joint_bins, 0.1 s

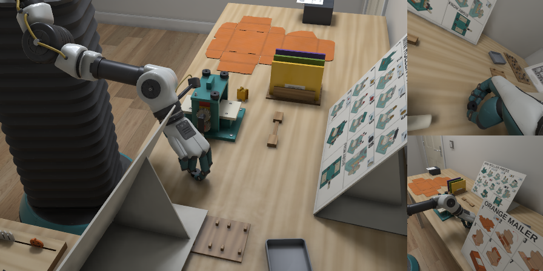R joints 20 32 60 8 -53 38, 493 -572 17, 0 0 -100, 71 -71 0, 16, tips 15 30 124, 24 61 126, 6 61 125, -10 43 56, -22 42 51. Torso joints 428. Base. Camera 521 -1348 720, -1 79 -61, 100 0 -1

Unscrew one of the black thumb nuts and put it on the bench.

128 128 128 128 128 128 59 129 126 128 128 130 128 128 129 128 128 128 128 128 128 128 128 128 128 128
